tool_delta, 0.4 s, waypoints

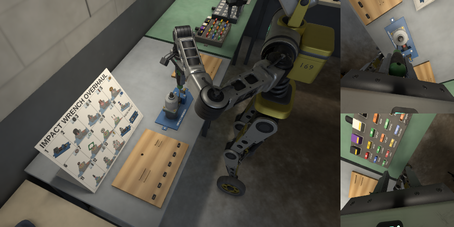R 380 721 1319, 0 100 0, 97 0 26, 46. L 41 669 711, -1 100 -1, -44 0 90, 32. Base. Camera 911, 0 79 62, 100 0 0

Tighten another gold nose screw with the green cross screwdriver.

R500500500 L500499492500500474468 B500500500
